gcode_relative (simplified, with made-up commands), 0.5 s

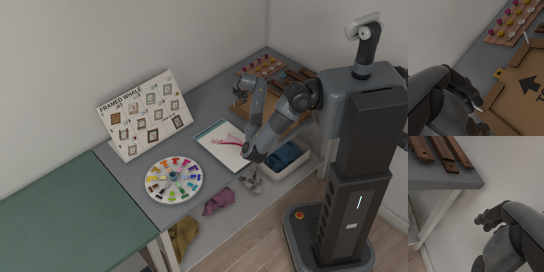R 292 -171 819, 1 1 -100, 92 -39 1, 96, tips 17 -13 122, 29 106 123, 6 107 125, -18 107 121. L 467 369 915, 0 0 -100, -98 -20 0, 26, tips 17 -26 123, 25 -68 124, 6 -68 124, -13 -40 67. Base. Camera -1047 619 2252, 69 -1 -72, -12 -99 -10

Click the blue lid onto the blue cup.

T2 G91 G1 X81.7 Y-89.3 Z-3.7 A0.2 B0.0 C2.8 S25.6
